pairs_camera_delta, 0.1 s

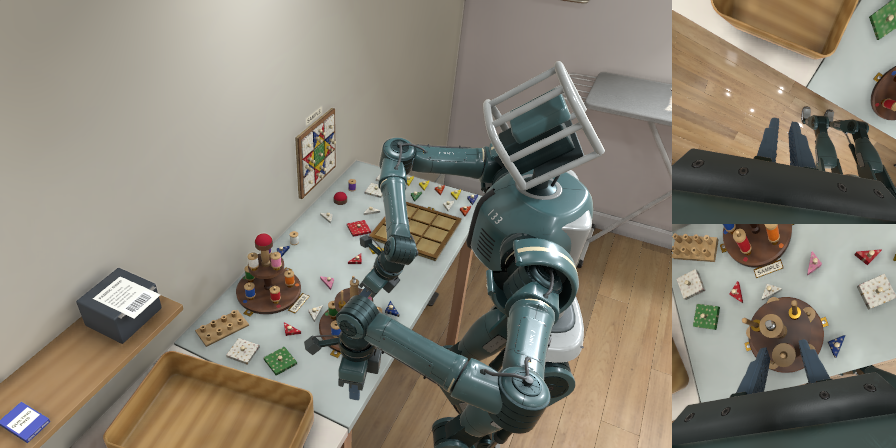R 79 180 1543, -34 57 75, 57 -51 65, 42. L 40 331 1195, 1 79 61, 23 -60 77, 15. Base. Camera 1241, -1 -79 -61

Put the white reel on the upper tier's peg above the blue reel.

R: position x=+0 y=-7 z=-6 | base forward=+0 left=+0 turn_left=+0.0
